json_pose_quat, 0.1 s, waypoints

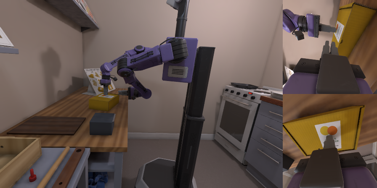R 581 -58 98, 1 0 -100, 0 -100 0, 0. L 452 -40 124, 100 1 -9, -9 0 -100, 8. Base. Camera 109 967 377, 16 -96 -23, -98 -18 7
{"right": {"position": [0.581, -0.058, 0.098], "rotation": [0.002, -1.000, -0.001, -0.004], "gripper": 0.000}, "left": {"position": [0.452, -0.040, 0.124], "rotation": [0.479, -0.523, 0.519, -0.477], "gripper": 0.008}, "base": [0.000, 0.000, 0.000]}

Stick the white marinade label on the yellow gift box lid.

{"right": {"position": [0.578, -0.059, 0.084], "rotation": [0.002, -1.000, -0.001, 0.000]}, "left": {"position": [0.453, -0.040, 0.124], "rotation": [0.480, -0.526, 0.516, -0.475], "gripper": 0.010}}
